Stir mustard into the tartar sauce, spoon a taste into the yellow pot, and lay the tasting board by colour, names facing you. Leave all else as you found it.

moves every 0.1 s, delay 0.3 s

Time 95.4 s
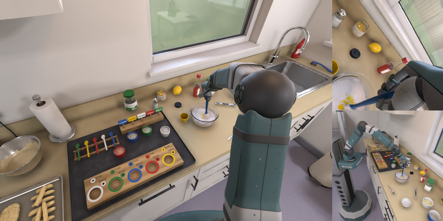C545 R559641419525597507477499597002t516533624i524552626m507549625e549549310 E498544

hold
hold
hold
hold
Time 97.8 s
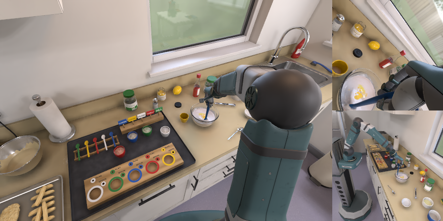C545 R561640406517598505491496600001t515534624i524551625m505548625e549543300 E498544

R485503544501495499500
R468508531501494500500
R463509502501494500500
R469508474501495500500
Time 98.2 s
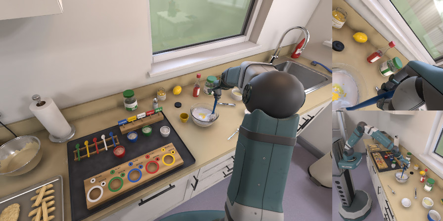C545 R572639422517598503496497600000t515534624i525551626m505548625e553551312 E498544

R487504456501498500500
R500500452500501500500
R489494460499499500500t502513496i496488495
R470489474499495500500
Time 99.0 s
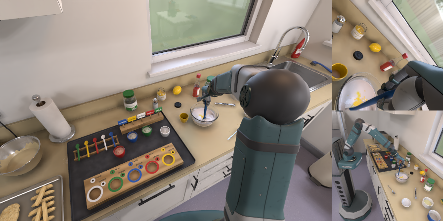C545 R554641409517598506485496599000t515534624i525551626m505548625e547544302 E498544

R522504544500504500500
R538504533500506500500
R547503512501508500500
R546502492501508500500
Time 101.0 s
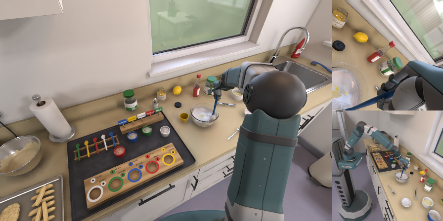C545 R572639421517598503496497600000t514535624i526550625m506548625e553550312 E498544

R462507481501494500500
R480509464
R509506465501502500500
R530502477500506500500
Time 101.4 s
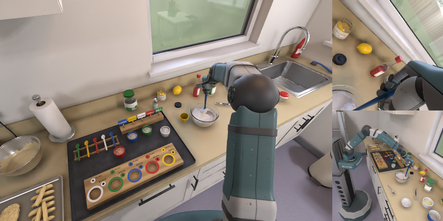C545 R558641432517598505487497599000t513535624i526549625m506547625e549556319 E498544

R528501490t506513496
hold
hold
hold
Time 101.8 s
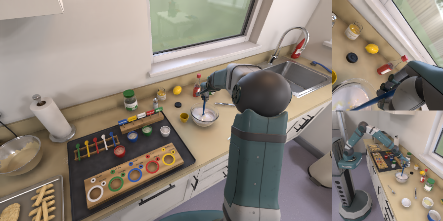C545 R558643420517598506488496599000t514535623i526549625m506547624e549550312 E498544

Rt506508498i495492497m500499500
hold
R501500500
Rm501500500
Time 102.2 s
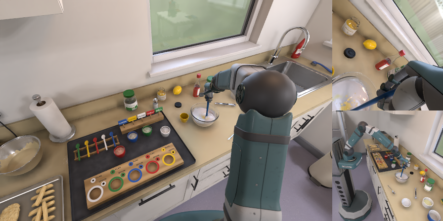C545 R561643419517598505489497599000t514535624i526549625m506547624e550549311 E498544

hold
hold
hold
hold
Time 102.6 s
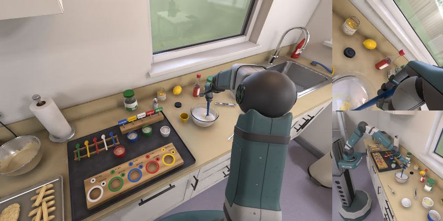C545 R562643419518598505489497599000t516535624i524552626m506546625e550549311 E498544

hold
Rt503510497i496488494m500501500
hold
hold
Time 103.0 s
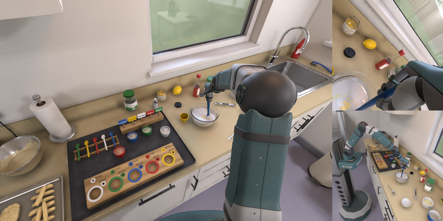C545 R562643419518598505489497599000t517534624i525552626m506547624e550549311 E498544

hold
Ri496487495
Rt503511497
hold
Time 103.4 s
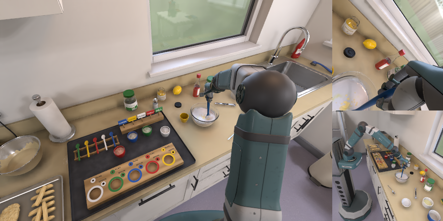C545 R562643419518598505489497599000t516535624i524552626m506546624e550549311 E498544

hold
R502499497500501500500t502511496m500502501
R512497483500503500500
R518495469500504500500
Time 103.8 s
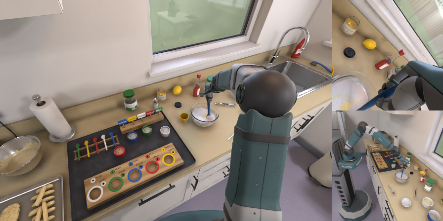C545 R562643419518598505489497599000t517535624i523553626m506546624e550549311 E498544

R501492464500501500500
R476492470500496500500t501511497m500501501
R458494490499492500500t501512496
R454495511499491500500i497485493
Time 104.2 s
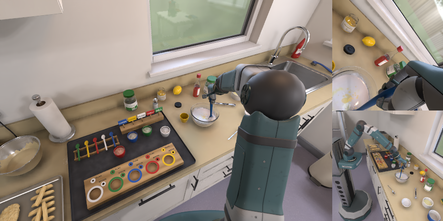C545 R565642412517598505493497600000t517535624i523554626m506546624e551546306 E498544

R462497532499492500500
R474499544500495500500i498486494
R493501550500499500500
R512504547500502500500
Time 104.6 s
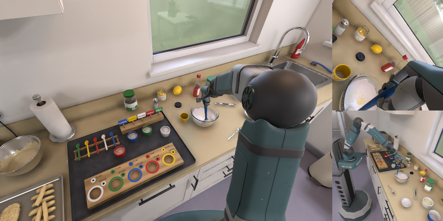C545 R552639408517598506484497599000t516535624i523553626m506546624e547543301 E498544

R532509527500506500500i496485493
R540512503501507500500
R528507476501505500500t503511497m500498499
R510502458501502500500t504506498i495491496m500499499
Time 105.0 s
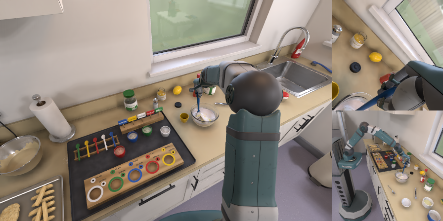C545 R548640426517598506481498598000t515536623i525552626m506547625e546552315 E498544

R507498451501502500500t504507498i495491496m500498499
R516496456500504500500t505510497i495490496
R531492480499506500500t505512496i496489495
R539490508499507500500t505513496i496488495m500498499
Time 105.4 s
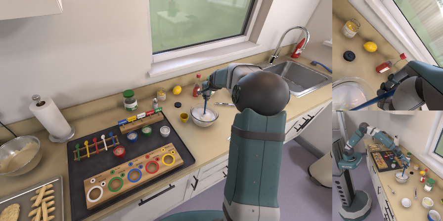C545 R559643420517598505488497599000t514535624i526550625m506548625e549550311 E498544

R531492533
R515496546i497488495
R494499548500497500500
R475502543500494500500
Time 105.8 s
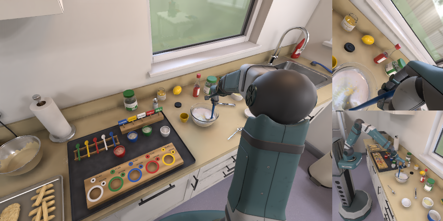C545 R569640411517598504495496600000t514535624i523552626m506547625e552545305 E498544

R459503528501492499500
R451504511501491500500t504511497i496486494
R450500489501492500500
R457496472501493500500
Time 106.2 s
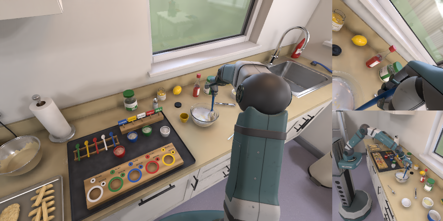C545 R568640429517598503493498600000t515535623i524552626m506547625e552555317 E498544

R477499459
R499506456500500500500
R523510474499505501500t505512496m500499500
R539508497499508501500
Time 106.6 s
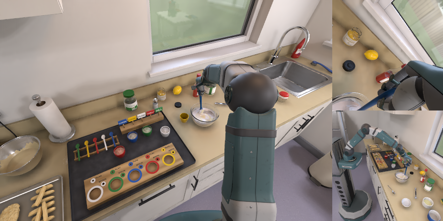C545 R549640427517598506481497598000t514535624i524552626m506547624e546553315 E498544

R545505518499508500500
R543501523500507500500
R539493504500506500500
R532487478500506500500
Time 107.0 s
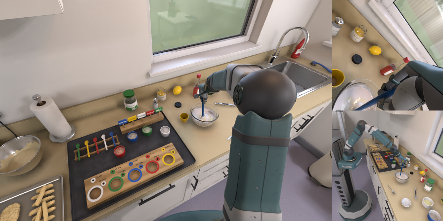C545 R556643417517598506486497599000t515535624i524552626m506547625e548548309 E498544

R510489460
R485497457500498500500
R463502469500493499500
R453501485500491499500
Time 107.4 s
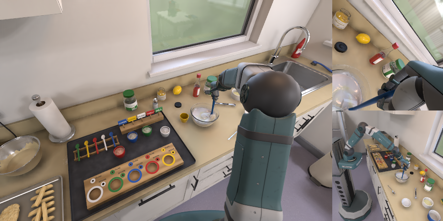C545 R571641418517598503496497600000t515535624i524552626m506547625e553549309 E498544

R451498505499490500500
R456497523499491500500
R473502539
R493508544
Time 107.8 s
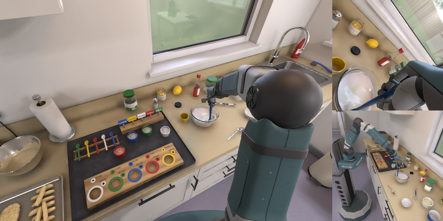C545 R559640405518598506489496599000t515535624i524552626m506546625e549542300 E498544

R519510529500504501500
R538509508501507500500
R545504486501509500500
R543500478501508500500
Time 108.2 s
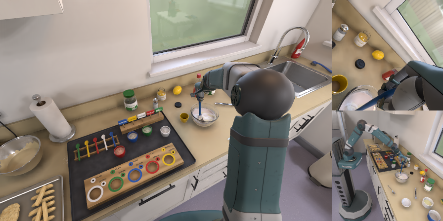C545 R548641418517598506481497598000t515535624i524552626m506546625e546548309 E498544

R537494496500507500500
R530491518
R519494520499502500500
R508498509500501500500
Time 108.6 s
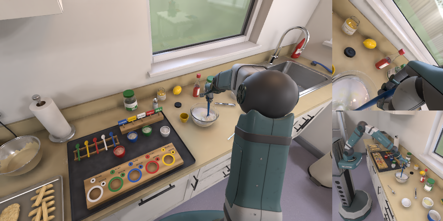C545 R564643416517598505492496600000t515535624i524552626m506546625e550548309 E498544

hold
hold
hold
hold
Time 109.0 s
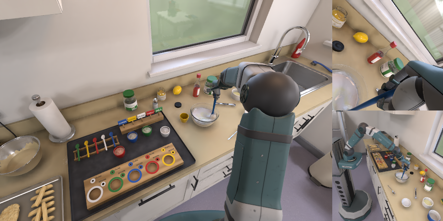C545 R572641421517598503496498600000t515535624i524552626m506547625e553551312 E498544

hold
hold
hold
hold
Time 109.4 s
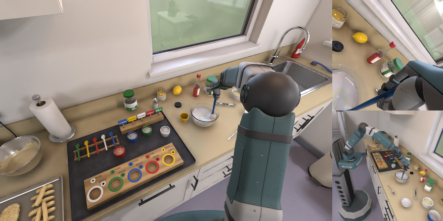C545 R572641422517598504496497600000t515535624i524552626m506547625e553551313 E498544

R489499517500497499500
R476499533500495499500
R462502532500493500500
R454503516501492500500
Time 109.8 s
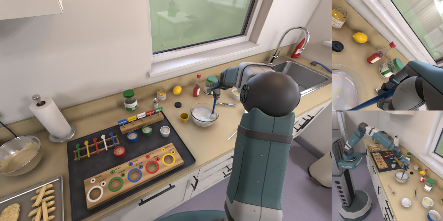C545 R572641422517598504496497600000t515535624i524552626m506547625e553551313 E498544

R452497493501492500500
R457493475501493500500
R470494460500495500500
R486497451500498500500
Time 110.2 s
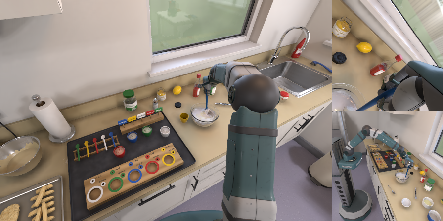C545 R558641432517598505487497599000t515535624i524552626m506546625e549556319 E498544

R507500452500502500500
R525504461499506500500
R536509487499507500500
R537512514499507500500
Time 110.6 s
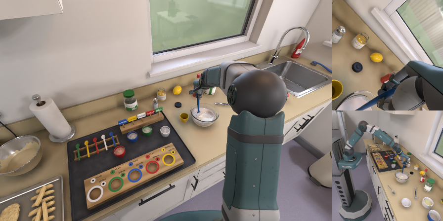C545 R546639418517598507480496598000t515535624i524552626m506546625e545547308 E498544

R520510536499503500500
R502504546
R506496545
R522491536501503499500
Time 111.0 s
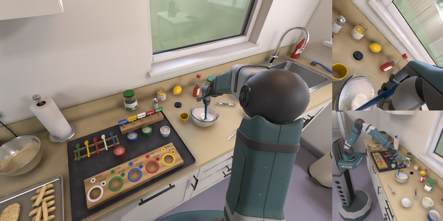C545 R558642411517598506488496599000t515535624i524552626m506546625e548545305 E498544

R536489510501506500500
R538490482501507500500m500501500
R524493459501505500500
R507498450
